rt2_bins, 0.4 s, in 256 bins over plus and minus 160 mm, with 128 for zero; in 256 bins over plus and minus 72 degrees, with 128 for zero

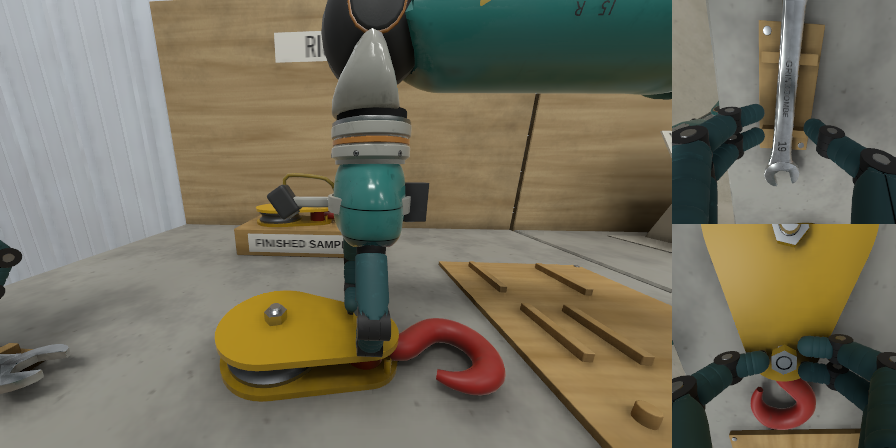R 385 -8 31, -1 0 -100, 100 2 -1, 22, tips 0 -20 130, 12 19 131, -12 19 130. L 335 356 45, 0 0 -100, 100 1 0, 34, tips 0 26 145, 12 -25 147, -12 -25 146. Base. Head 4 14. Camera 201 6 175, 97 7 -24, 7 -100 0

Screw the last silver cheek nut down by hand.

0 128 128 128 128 128 215 228 128 129 128 128 124 128 128 124 128 128 128 128 128 128 128 185 128 128 128 128 128 128 128 128 128 128 128 128 128 128
